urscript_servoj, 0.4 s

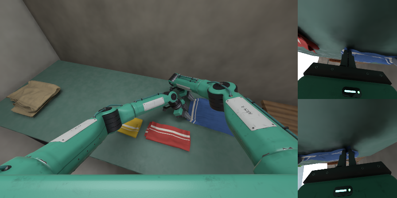R joints 71 9 -112 33 68 -96 -40, 703 -324 823, -23 -69 -68, 95 -31 0, 9. L joints 54 -8 -78 50 97 -56 108, 541 -264 822, -27 -68 -68, 93 -37 1, 2. Torso joints 717. Base. Head 0 50. Camera 131 -1 1505, 64 0 -77, 0 -100 0
servoj([1.2422, 0.1636, -1.9491, 0.5781, 1.1852, -1.6732, -0.7001]) # right
rq_move(235) # right
servoj([0.9361, -0.1401, -1.3656, 0.8722, 1.6859, -0.9813, 1.8771]) # left
rq_move(250) # left
set_torso([0.717])
set_base([0.000, 0.000, 0.0000])
set_head([-0.0012, 0.8728])

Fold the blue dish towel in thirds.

servoj([1.3396, 0.2735, -1.9468, 0.7781, 1.2514, -1.7247, -0.6262]) # right
rq_move(243) # right
servoj([1.0108, -0.1233, -1.3973, 0.9886, 1.6474, -1.0007, 2.0403]) # left
rq_move(255) # left
set_base([0.000, 0.000, 0.0004])
set_head([-0.0012, 0.8745])
